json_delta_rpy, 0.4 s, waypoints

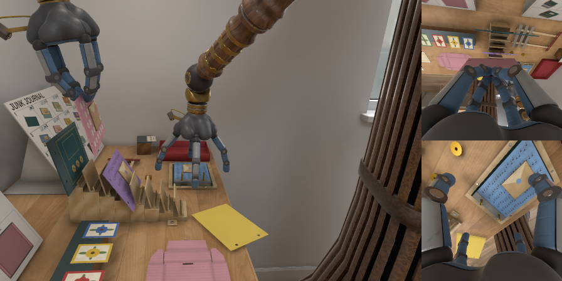R 507 -44 67, 3 -3 -100, -96 -29 -2, 195, tips 0 -108 179, 108 0 179, 0 109 178, -109 0 179. L 694 229 321, -17 -12 -98, 92 -38 -12, 1, tips 0 10 177, 11 0 178, 0 -11 178, -10 0 178. Base. Camera 317 799 434, 15 -94 -30, -98 -18 6

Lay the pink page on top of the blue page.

{"right": {"position": {"x": 34.4, "y": -45.4, "z": 91.3}, "rotation": {"roll": 12.9, "pitch": -5.5, "yaw": 1.0}, "thumb": {"thumb_x": 0.0, "thumb_y": 0.1, "thumb_z": 0.1}, "index": {"index_x": 0.1, "index_y": 0.0, "index_z": -0.1}, "middle": {"middle_x": 0.0, "middle_y": 0.9, "middle_z": 0.6}, "ring": {"ring_x": 0.1, "ring_y": 0.0, "ring_z": -0.1}}, "left": {"position": {"x": -22.0, "y": -125.2, "z": -33.5}, "rotation": {"roll": -11.0, "pitch": 16.2, "yaw": 16.5}, "grip": 0.00, "thumb": {"thumb_x": -1.0, "thumb_y": -20.0, "thumb_z": -13.0}, "index": {"index_x": -26.0, "index_y": -2.3, "index_z": -18.0}, "middle": {"middle_x": 3.9, "middle_y": 28.7, "middle_z": -20.8}, "ring": {"ring_x": 29.0, "ring_y": 4.7, "ring_z": -21.9}}}
